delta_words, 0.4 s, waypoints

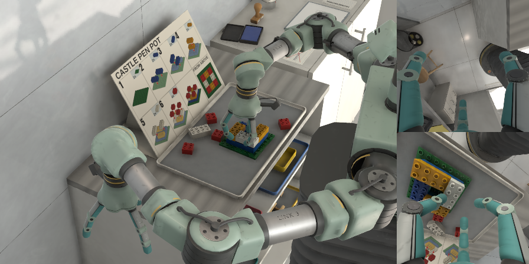R 124 1291 1481, -4 100 -7, -52 -8 -85, 54, tips 0 -43 147, 25 19 145, -26 18 145. L -169 1112 971, 0 100 0, 31 0 95, 142, tips 0 82 147, 71 -41 147, -71 -41 147. Base. Camera 2171, 0 65 76, 100 0 0

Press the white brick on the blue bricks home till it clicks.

R left 5 down 17 near 12 tipnear 2 tipleft 1 open 16t500499500i513503501m488503501 L down 1 tipaway 0 B500500500
